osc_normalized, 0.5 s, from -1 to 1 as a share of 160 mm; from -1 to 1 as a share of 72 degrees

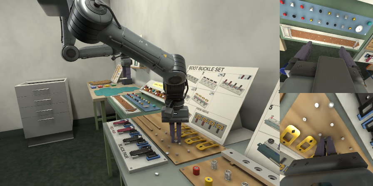R 342 -387 819, 0 0 -100, -86 51 0, 11. L 350 303 1003, 0 0 -100, 0 -100 0, 94. Base. Camera 28 -943 1130, 31 93 -20, 94 -33 -7

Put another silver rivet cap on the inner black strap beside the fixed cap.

[-0.043, 0.000, 0.100, 0.042, -0.026, -0.035, 0.99, 0.000, 0.000, 0.000, 0.000, 0.000, 0.000, -1.00, 0.000, 0.000, 0.000]
